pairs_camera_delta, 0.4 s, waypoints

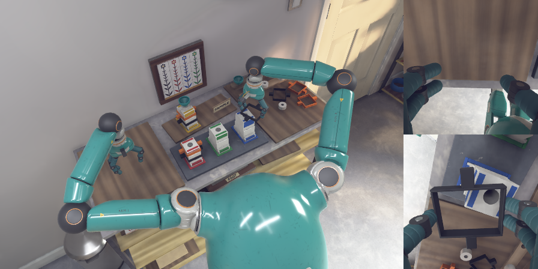R 216 -102 1285, 9 63 77, -77 -45 46, 76, tips 0 -48 145, 12 45 147, -12 45 147. L -277 114 1153, 8 63 77, 88 -40 24, 70, tips 0 45 145, 12 -43 147, -12 -43 147. Base. Camera 1117, -8 -64 -77

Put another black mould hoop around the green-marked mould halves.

R: position x=-144 y=+55 z=-7 rotation rx=+1.8 ry=+14.7 rz=+17.9 grip=-15 thumb thumb_x=+0 thumb_y=+27 thumb_z=-3 index index_x=+0 index_y=-22 index_z=-2 middle middle_x=+0 middle_y=-22 middle_z=-2 | L: position x=+0 y=+0 z=+0 grip=+1 thumb thumb_x=+0 thumb_y=+1 thumb_z=+0 index index_x=+0 index_y=+0 index_z=+0 middle middle_x=+0 middle_y=+0 middle_z=+0 | base forward=+0 left=+0 turn_left=+0.0
